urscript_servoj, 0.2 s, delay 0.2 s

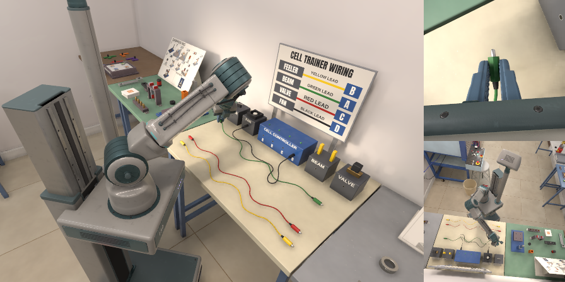R joints -31 55 52 95 -37 34 -27, 254 580 920, -19 37 -91, 88 47 1, 12. Torso joints 543. Base. Camera 383 -471 1555, -13 80 -59, 98 18 4
servoj([-0.5365, 0.9518, 0.9025, 1.6519, -0.6504, 0.5853, -0.4673])
rq_move(227)
set_torso([0.543])
set_base([0.000, 0.000, 0.0000])

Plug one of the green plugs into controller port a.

servoj([-0.5008, 0.8196, 0.7997, 1.7612, -0.6442, 0.4616, -0.1927])
rq_move(255)
set_torso([0.544])
